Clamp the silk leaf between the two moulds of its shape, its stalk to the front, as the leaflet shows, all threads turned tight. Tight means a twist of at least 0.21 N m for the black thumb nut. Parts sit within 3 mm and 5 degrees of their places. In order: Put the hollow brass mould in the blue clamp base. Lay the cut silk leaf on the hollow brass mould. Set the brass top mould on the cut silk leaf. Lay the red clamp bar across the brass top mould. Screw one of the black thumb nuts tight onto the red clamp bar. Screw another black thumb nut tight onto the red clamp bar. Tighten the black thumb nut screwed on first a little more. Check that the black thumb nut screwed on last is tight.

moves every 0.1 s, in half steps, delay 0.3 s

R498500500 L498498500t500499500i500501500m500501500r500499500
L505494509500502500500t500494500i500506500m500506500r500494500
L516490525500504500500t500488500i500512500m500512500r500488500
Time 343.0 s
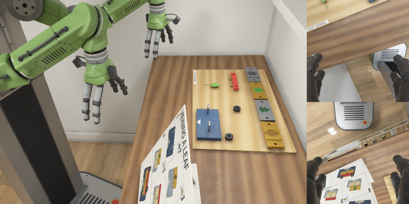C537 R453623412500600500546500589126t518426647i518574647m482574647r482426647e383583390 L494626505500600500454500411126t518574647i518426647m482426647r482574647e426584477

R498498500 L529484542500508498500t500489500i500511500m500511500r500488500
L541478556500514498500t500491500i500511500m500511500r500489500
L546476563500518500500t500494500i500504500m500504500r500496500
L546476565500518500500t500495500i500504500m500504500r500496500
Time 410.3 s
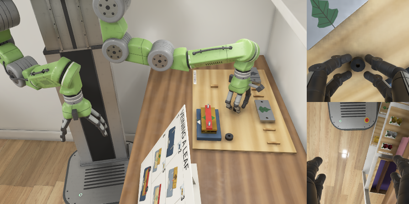C537 R423667428500600500599500512126t518426647i518574647m482574647r482426647e365627473 L571683472499600500431499428022t518519647i518481646m482481647r482520646e495625485

L497498500
Lt500497500i500502500m500503500r500498500
Lt500495500i500505500m500505500r500496500
Lt500495500m500505500
Lt500495500i500505500m500505500r500496500
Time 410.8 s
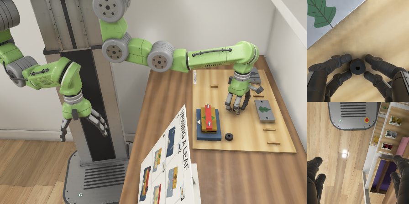C537 R423667428500600500599500512126t518426647i518574647m482574647r482426647e365627473 L571684472500600500431500428022t518519647i518481646m482481647r482520646e495625485

Lt500495500i500505500m500505500r500496500
Lt500495500i500505500m500505500r500496500
Lt500499500i500502500m500505500r500496500
Li500499500m500500499r500496501
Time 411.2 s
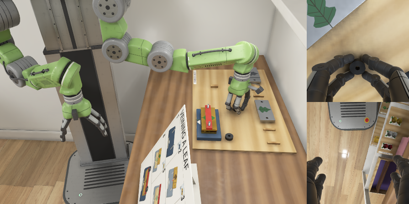C537 R423667428500600500599500512126t518426647i518574647m482574647r482426647e365627473 L571684472500600500431500428011t518513647i518486647m482487647r482515646e495625485

Lm500499499r500495500
Lt500493498i500508497m500508497r500494498
Lt500488495i500517493m500516493r500489494
Lm500517493
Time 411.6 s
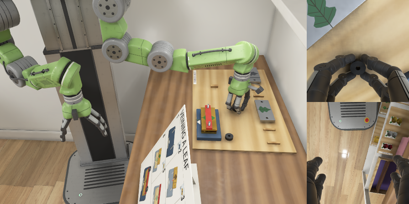C537 R423667428500600500599500512126t518426647i518574647m482574647r482426647e365627473 L571684472500600500431500428008t519512647i518487647m482489647r482512647e495625485

Lm500513495r500490495
Lm500512495r500490495
Lr500489495
Lt499491496i500512495m500512494
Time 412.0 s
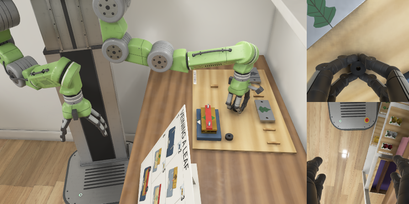C537 R423667428500600500599500512126t518426647i518574647m482574647r482426647e365627473 L571684472500600500431500428000t519508646i518492645m482494645r482508645e495625485

Li500513495m500513494r500488495
L499494501t499490496i500513494r500487494
L499474501m500514494
L497450500501498499500t499492496i500511494m500514493r500486493
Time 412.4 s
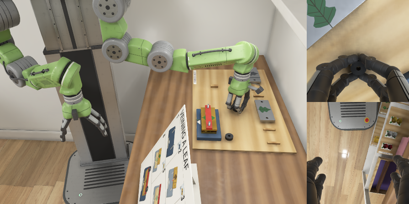C537 R423667428500600500599500512126t518426647i518574647m482574647r482426647e365627473 L571684472500600500431500428000t520507646i518493645m482495645r482508645e495625485

L492422500501494499500t499492496i500511495
L483408497500488500500t498491496i500512494m500516492r500484493
L456428491499466501500i500513493r500483492
L429462484499444501500e446488501
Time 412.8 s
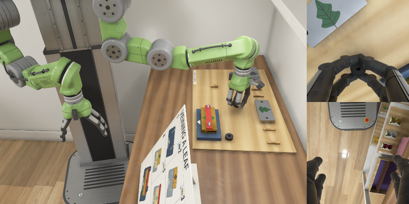C537 R423667428500600500599500512126t518426647i518574647m482574647r482426647e365627473 L571677472500600500431501427000t520504645i518497644m482496645r482508645e495623485

L416488480500434503500t498491495m500517491e434512502
Re500498500 L416502480500430503500e435524504
L419508483500432503500
L423508484500440503500
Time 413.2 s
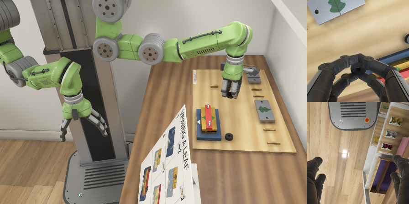C537 R423667428500600500599500512126t518426647i518574647m482574647r482426647e365627473 L560664469501600500456501410000t520503645i518497644m482496645r482508645e488617485

L439504485500456503500
L456504491499472501500
L476502496
L490502499500496503500
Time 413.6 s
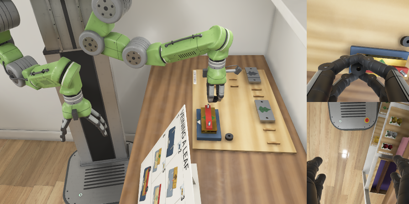C537 R423667428500600500599500512126t518426647i518574647m482574647r482426647e365627473 L544666466501600500500500400000t520503644i518497644m482496645r482508645e473621486

L497500500
hold
hold
L497500500
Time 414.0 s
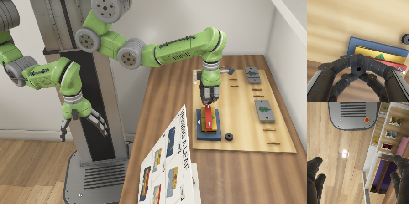C537 R423667428500600500599500512126t518426647i518574647m482574647r482426647e365627473 L540666465500600500509500400000t520503644i518497644m482496645r482508645e468622487

L497502500
L497506500
L499508501
L499508501
L499508501
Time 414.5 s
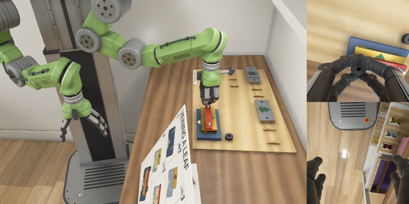C537 R423667428500600500599500512126t518426647i518574647m482574647r482426647e365627473 L540667464500600500509500400000t520503644i518497644m482496645r482508645e469622487

L497510500
L497510500
L499510501
L499508501
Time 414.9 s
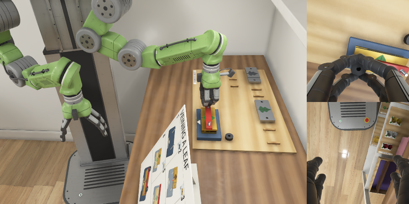C537 R423667428500600500599500512126t518426647i518574647m482574647r482426647e365627473 L540669464499600500509500400000t520503644i518497644m482496645r482508645e468623487

hold
L499498501
hold
hold
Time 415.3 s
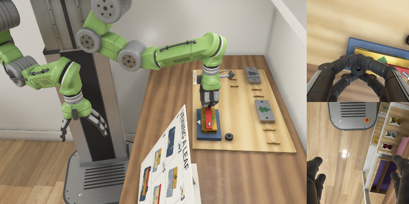C537 R423667428500600500599500512126t518426647i518574647m482574647r482426647e365627473 L540671464500600500509500400000t520503644i518497644m482496645r482508645e468624487

hold
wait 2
L497498500500524500500
L499498501500552500500
L500498500499584499500
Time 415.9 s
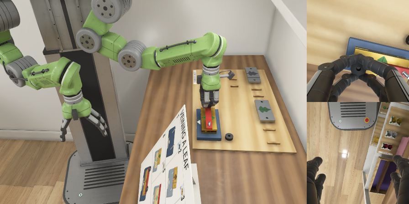C537 R423667428500600500599500512126t518426647i518574647m482574647r482426647e365627473 L540671464500600500509500400000t520503644i518497644m482497645r482507645e468624487

L499498499499606499500
L499498499500616500500
L499498499500618500500
L499498499500618500500
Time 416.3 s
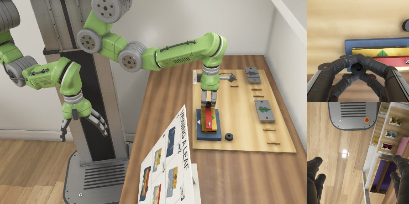C537 R423667428500600500599500512126t518426647i518574647m482574647r482426647e365627473 L540671465500600500463500407000t520502644i518496644m482499644r482507645e469627487

L499498499500618500500e503508500
L497498497500618500500e500500500
L497498497500618500500
L497498497500618500500e500502500
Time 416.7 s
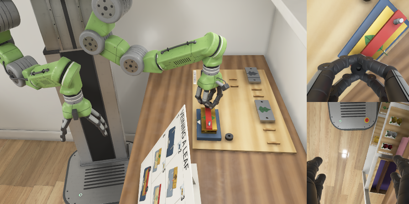C537 R423667428500600500599500512126t518426647i518574647m482574647r482426647e365627473 L540671464500600500409500459000t520502644i518496644m482499644r482507645e470630487

L496498499500618500500e499498501
L496498499500618500500e499498501
L496498499500618500500e500500500
L494498500500618500500e500500500
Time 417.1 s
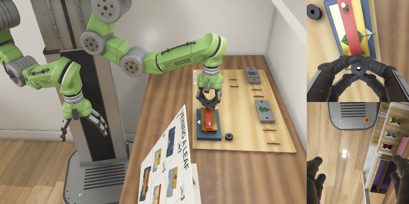C537 R423667428500600500599500512126t518426647i518574647m482574647r482426647e365626473 L540671464500600500410500545000t520502644i518496644m482499644r482507645e470630487

L494498500500618500500e499500501
L494498500500620500500e499498501
L494498500500620500500e500498500
L496498501500618500500e500498500
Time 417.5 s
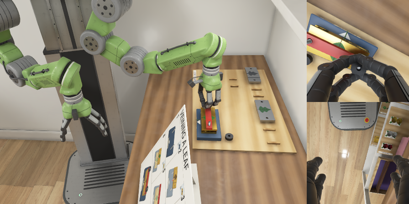C537 R423667428500600500599500512126t518426647i518574647m482574647r482426647e365626473 L540671464500600500478500597000t520502644i518496644m482499644r482507645e469630487

L496498501500618500500e499498501
L497498503500618500500e499498501
L497498503500618500500
L497498503501618499500
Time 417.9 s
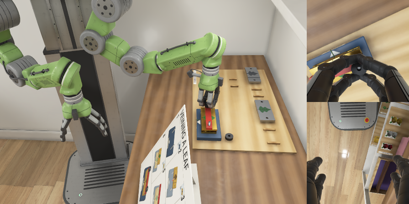C537 R423667428500600500599500512126t518426647i518574647m482574647r482426647e365626473 L539671464500600500562500578000t520502644i518496644m482500644r482507645e469630487

L497498503501618499500
L499498501500618500500
L499498501500618500500
L499498501500618500500
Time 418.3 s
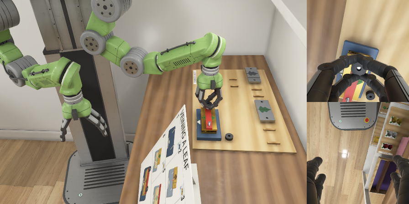C537 R423667428500600500599500512126t518426647i518574647m482574647r482426647e365626473 L539671464500600500600500502000t520502644i518496644m482500644r482507645e470632487

L499498501500614500500
L500498500500592500500
L500498500500566500500
L499498501500536500500
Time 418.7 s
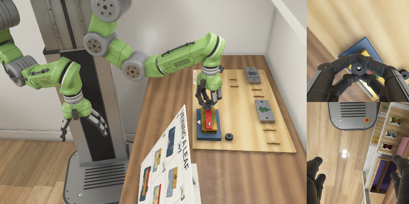C537 R423667428500600500599500512126t518426647i518574647m482574647r482426647e365626473 L539671464500600500556500417000t520502644i518496644m482500644r482507645e471636486

L499498501500512500500
hold
hold
L499494499500498500500t499494497i500513494m500510494r500485493
